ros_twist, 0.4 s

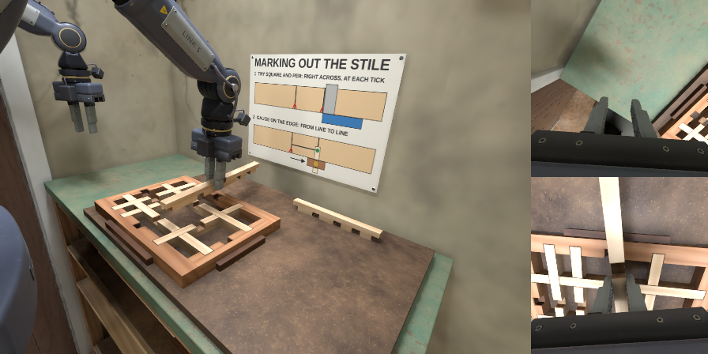R 522 -94 93, -2 8 -100, 16 -98 -8, 18. L 391 299 175, 0 0 -100, 51 -86 0, 32. Base. Camera 148 -560 341, 72 60 -36, 65 -76 5

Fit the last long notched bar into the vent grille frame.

right_twist: {linear: {x: -0.059, y: -0.002, z: -0.001}, angular: {x: -0.04, y: -0.01, z: 0.73}}
right_gripper: {position: 0.000}
left_twist: {linear: {x: 0.000, y: 0.000, z: 0.000}, angular: {x: 0.00, y: 0.00, z: 0.00}}
left_gripper: {position: 0.032}
cmd_vel: {linear: {x: 0.000, y: 0.000}, angular: {z: 0.000}}
